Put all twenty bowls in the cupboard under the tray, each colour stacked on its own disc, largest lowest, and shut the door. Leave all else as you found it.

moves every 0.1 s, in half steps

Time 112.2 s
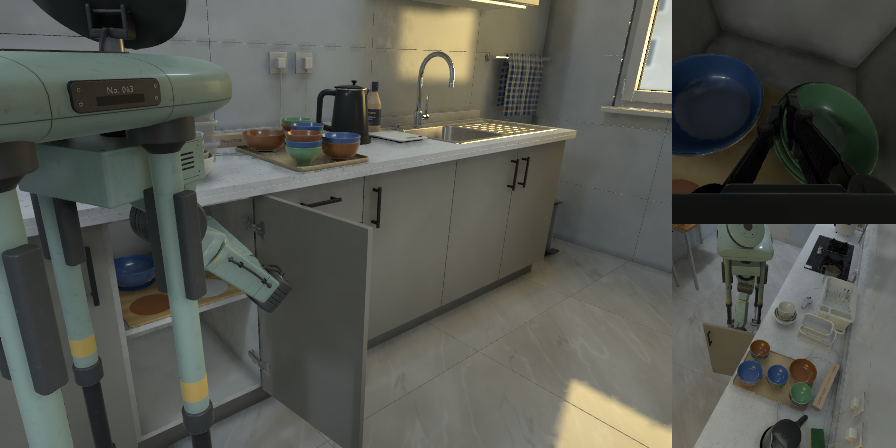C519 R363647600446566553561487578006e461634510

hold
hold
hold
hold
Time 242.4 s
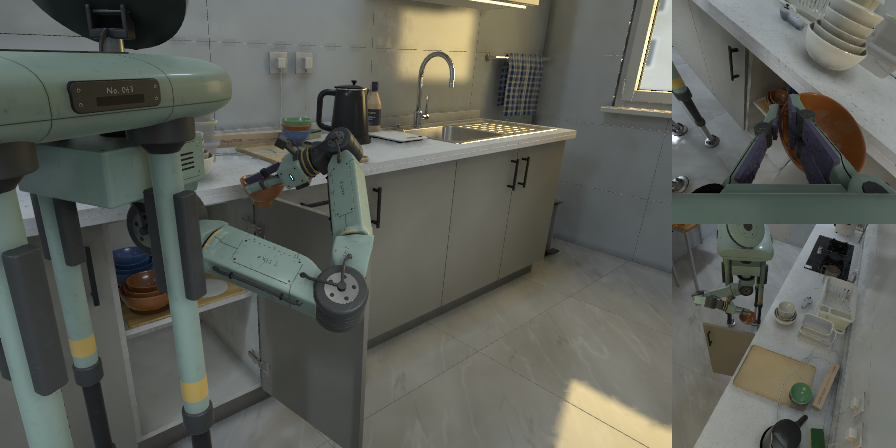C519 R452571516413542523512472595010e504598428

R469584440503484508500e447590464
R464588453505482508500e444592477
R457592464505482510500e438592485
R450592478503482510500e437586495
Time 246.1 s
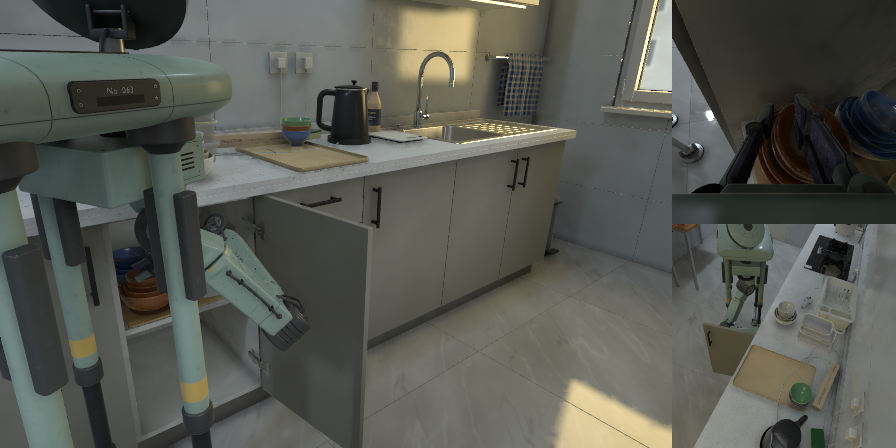C519 R369637536414548483470479593025e475641481

R539456487495504512500e505506463
R559466481493508511500e507510441
R578470475491512513500
R592470472489516515500
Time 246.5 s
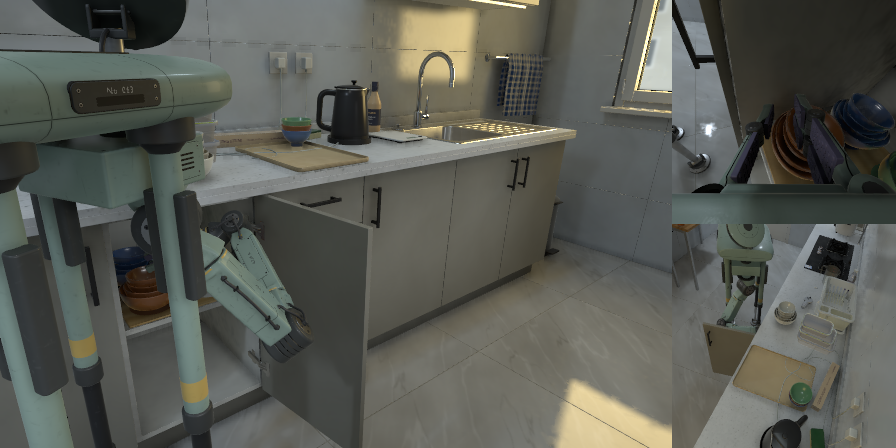C519 R382627532409538486478481596025e477642468

R598468471491520517500
R602464471494524519500
R602460473498526518500e485500391
R598456475499528516500e478498404
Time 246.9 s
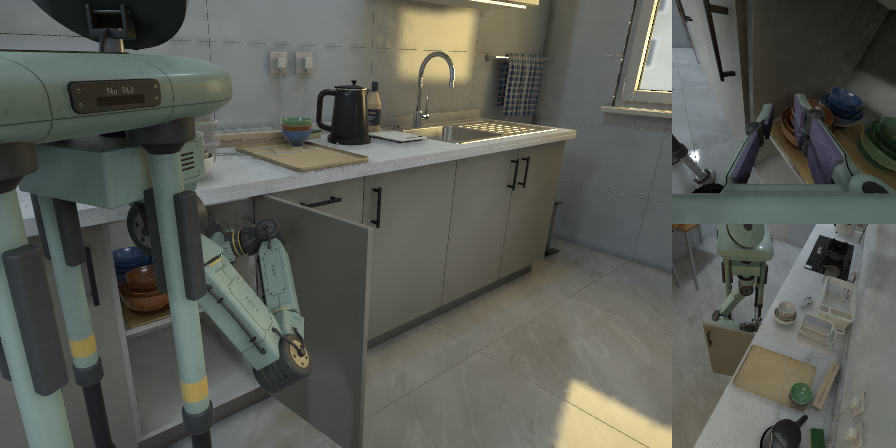C519 R404620526403525502498483599025e476642444

R597452480501528514500e477494418
R595446484501530512500e482492433
R589438490503528510500e494488452
R586432497503528506500
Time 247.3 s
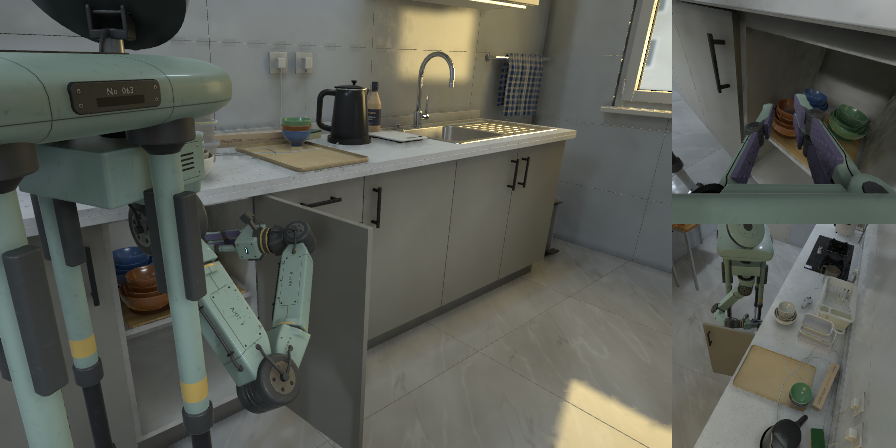C519 R424608522405517525522482596025e473640428

R579426505502526500500
R577418511502526496500
R570414520501526494500
R561414529499524490500
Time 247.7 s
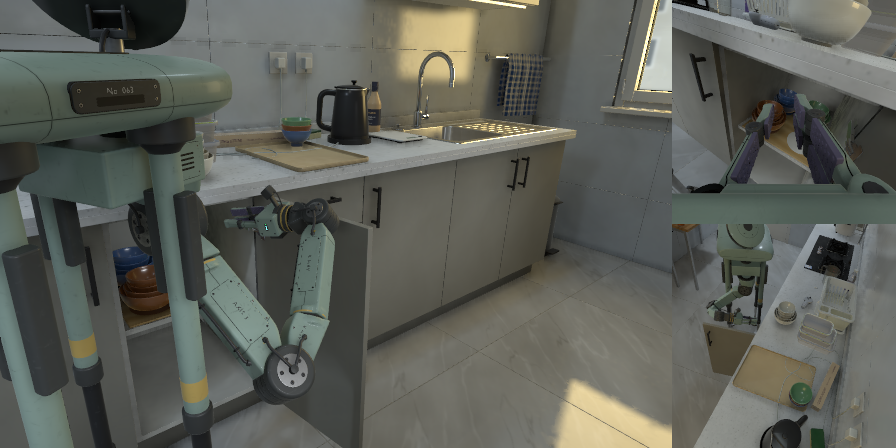C519 R440591525412519543539480590025e482632426

R552414544499522488500
R541416557499520488505
R526426572497520490500
R516430587497522490500e568396544
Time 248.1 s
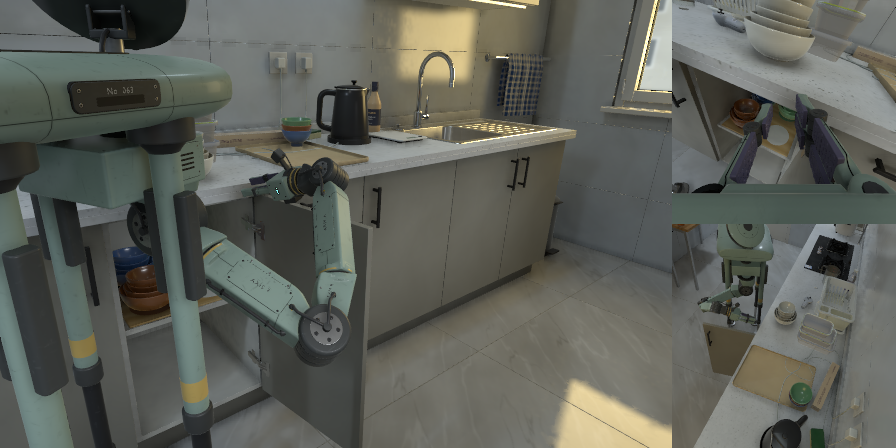C519 R449573536421529555550478584030e499612432

R508440598497522488500
R503446602499522488500
R499454604499522490500
R495458607497522492500
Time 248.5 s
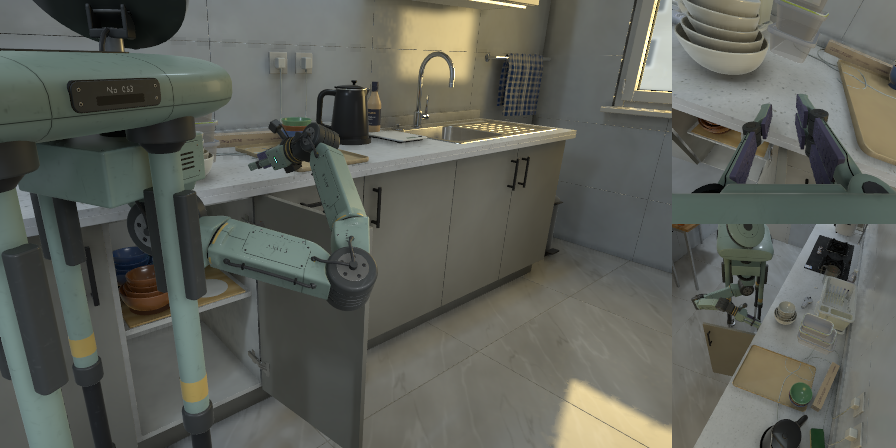C519 R450562557433537564560475576030e510589445

R493460609497522492500
R493464609497520492500
R491466609497520492500
R491468609497522494500
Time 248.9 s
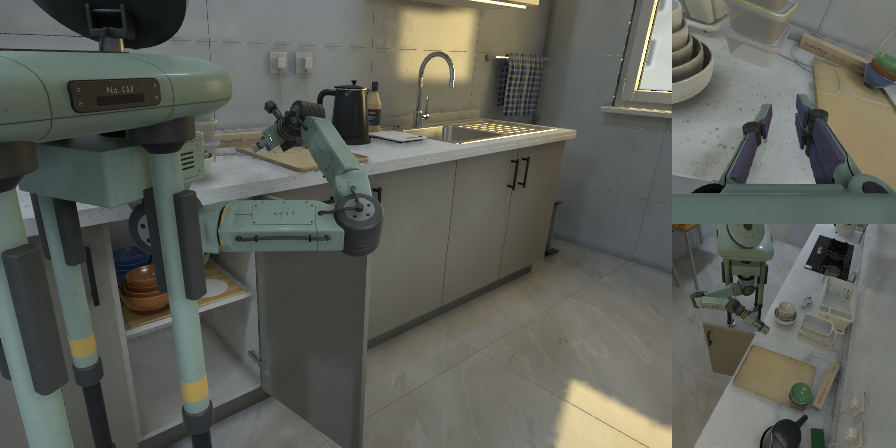C519 R448554580445543572568474568030e513569461

R489470609497522494500
R490470611499520494500
R489472609500520496500
R490474611500520496500
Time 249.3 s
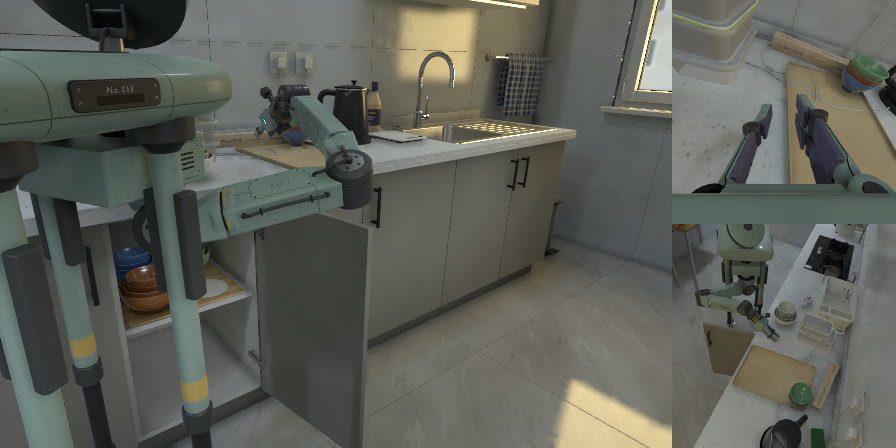C519 R446548604457546577576473559030e508552479

R489476609500520496500
R488476611500518498500
R488478611502518498500
R488480611502518498500
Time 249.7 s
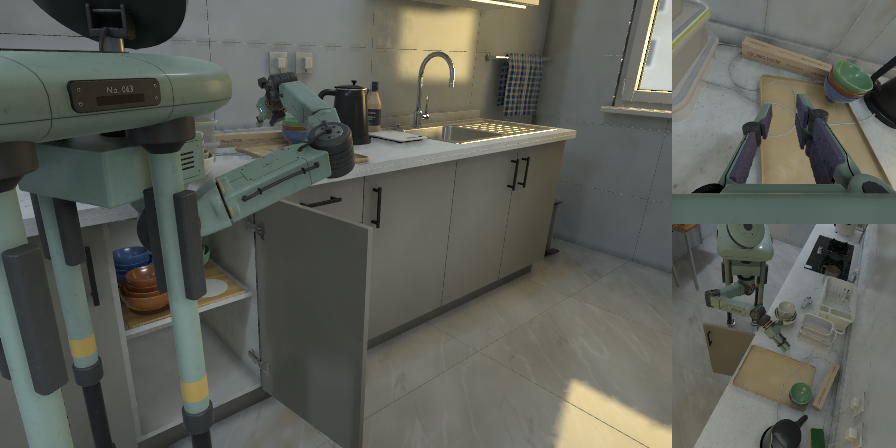C519 R443543627467548581582472549030e498541498

R488480611504518500500
R487484609506516501500
R487486609506516501500
R487488606506514501500
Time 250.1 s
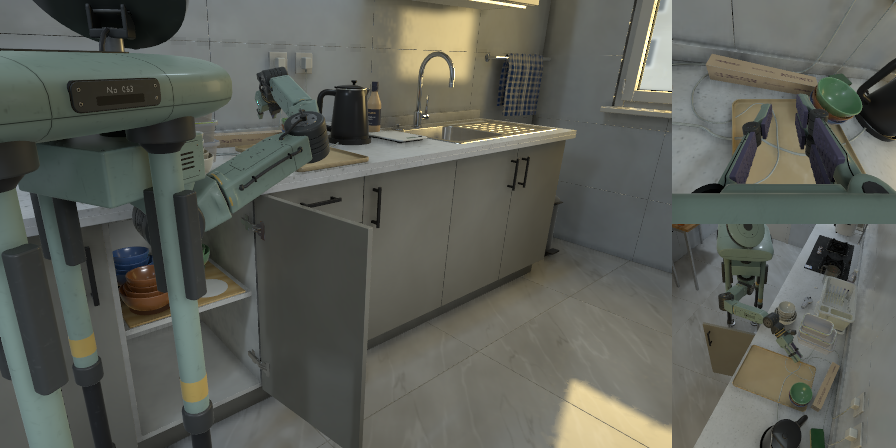C519 R441540651476546585588472539030e483539517

R490488589506512501500
R492492573506510501500
R495494553506508501500
R495498533
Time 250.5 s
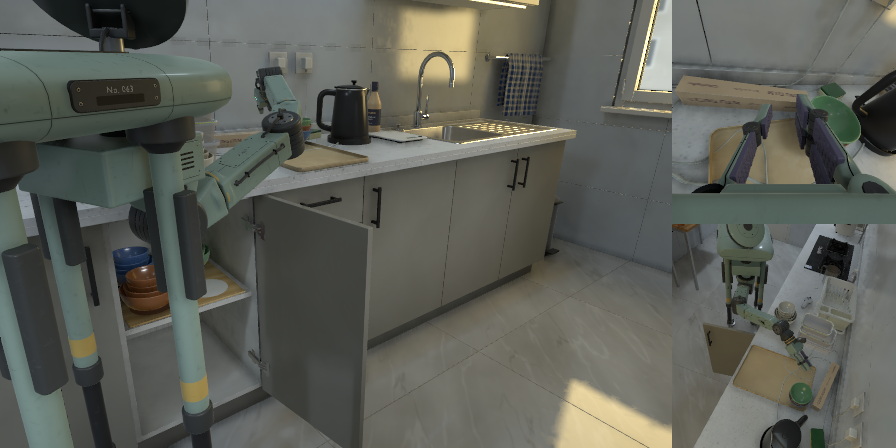C519 R439538666480544588590473534030e469540529

R497498516
R499498506502502500500
hold
hold
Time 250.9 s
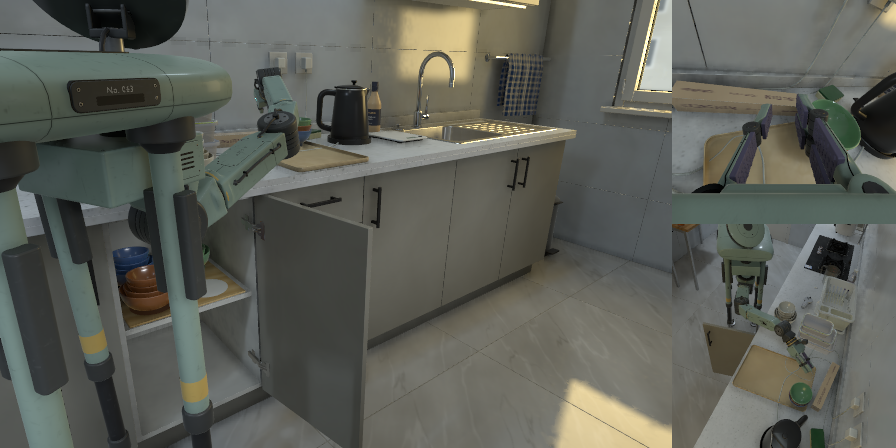C519 R438538669482542589591472532030e467540530

hold
B504498500
B515492500
B529485500
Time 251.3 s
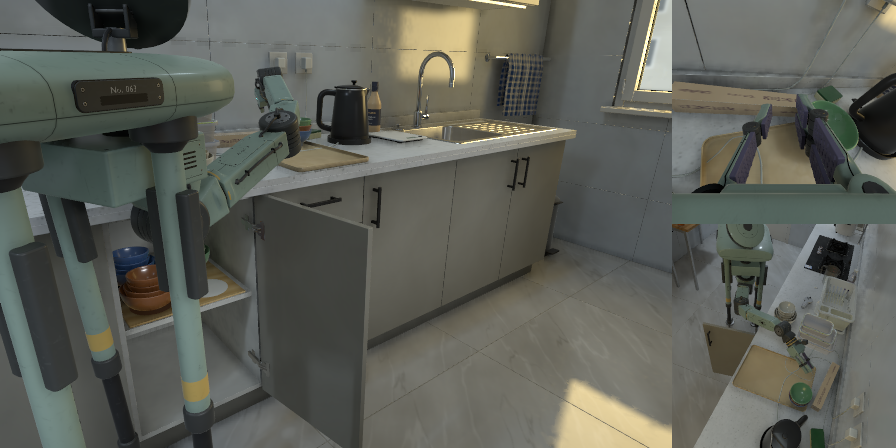C519 R440537670482542589591472531030e469540532

B537481501
B537482501
R500500500 B526487500
hold
